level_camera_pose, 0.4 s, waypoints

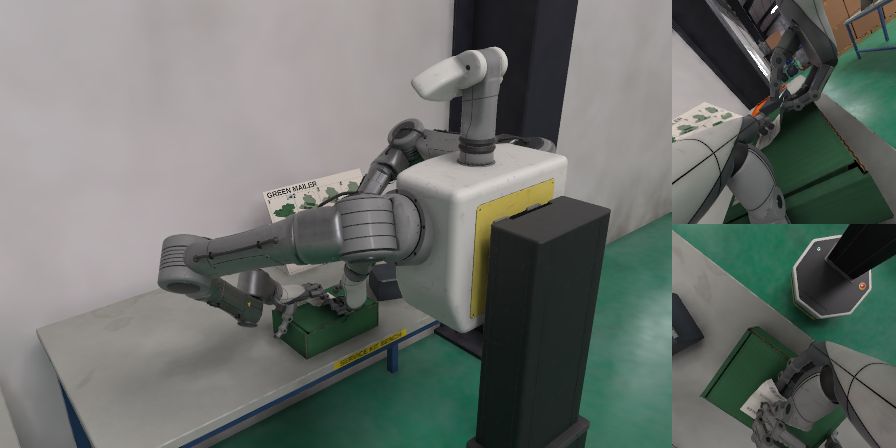R -19 802 1399, -54 45 71, 27 89 -36, 11, tips 16 37 134, 26 67 135, 7 63 135, -11 60 132. L -118 875 1385, 15 98 16, -67 22 -71, 104, tips 6 40 114, 25 -144 111, 6 -143 112, -12 -144 108. Base. Camera 1726, -1 39 92, 100 3 0
R495701600446545571527589464011t500500500i500500500m500500500r500500500 L471719596515598516433522429104t500500500i500500500m500500500r500500500 B500500500

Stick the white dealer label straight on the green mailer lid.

R495699600446545571527589464028t498490500i497510498m500510500r500514500 L470720596514598515433521428104i499508505m500503501
